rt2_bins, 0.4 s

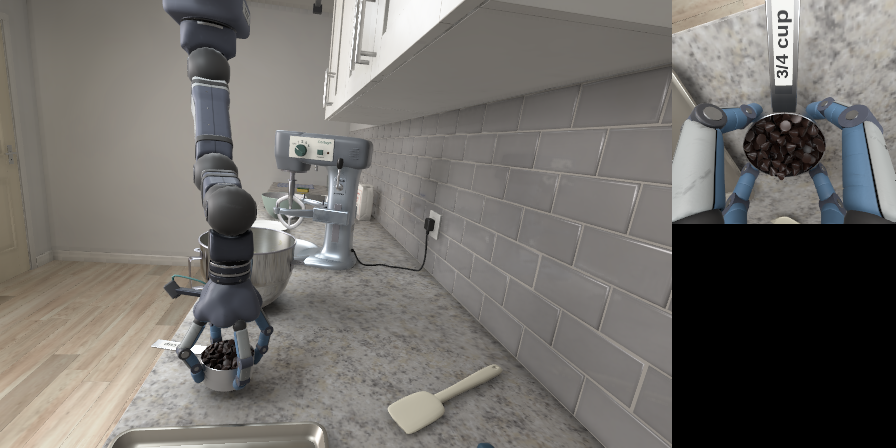R 483 152 41, 0 0 -100, -52 86 0, 71, tips 0 -44 146, 44 0 146, 0 44 146, -43 0 146. Base. Camera 975 242 396, -97 12 -22, 11 99 9

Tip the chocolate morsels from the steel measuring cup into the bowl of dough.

0 129 128 132 128 128 129 159 128 128 128 128 128 128 128 128 128 128 128 128 128 128 128
